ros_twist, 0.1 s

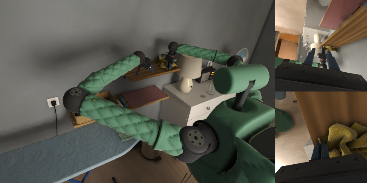R 874 -294 305, 7 1 -100, 100 -3 7, 5. L 722 24 428, 30 -71 -63, 95 21 21, 39. Base. Camera -255 733 975, 72 -45 -53, -50 -86 4

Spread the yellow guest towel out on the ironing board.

right_twist: {linear: {x: 0.000, y: 0.006, z: 0.040}, angular: {x: 0.00, y: 0.00, z: 0.00}}
right_gripper: {position: 0.007}
left_twist: {linear: {x: -0.006, y: 0.015, z: -0.006}, angular: {x: 0.00, y: 0.00, z: 0.00}}
left_gripper: {position: 0.039}
cmd_vel: {linear: {x: 0.000, y: 0.000}, angular: {z: 0.00}}
